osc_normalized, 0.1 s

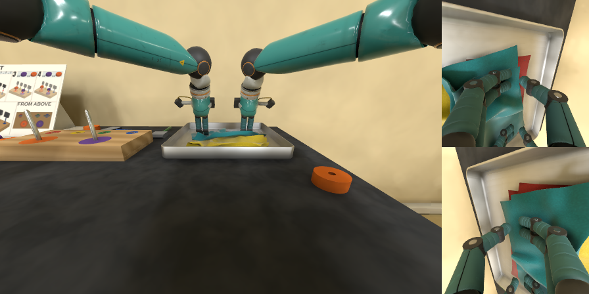R 750 -88 28, 54 0 -84, -84 0 -54, 12, tips 0 -16 146, 12 13 146, -12 14 146. L 742 63 30, 53 1 -85, 85 -3 53, 12, tips 0 15 145, 12 -14 146, -12 -14 146. Base. Head 0 20. Camera 192 0 156, 94 0 -34, 0 -100 0

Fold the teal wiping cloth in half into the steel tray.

[0.000, -0.002, -0.003, 0.000, 0.000, 0.000, 0.78, 0.000, 0.000, 0.000, 0.000, 0.000, 0.000, 0.000, 0.000, 0.000, -0.004, 0.020, -0.008, 0.000, 0.000, 0.000, 0.80, 0.000, 0.000, 0.000, 0.000, 0.000, 0.000, 0.000, 0.000, 0.000, 0.000, 0.000, 0.000, 0.000, 0.000]
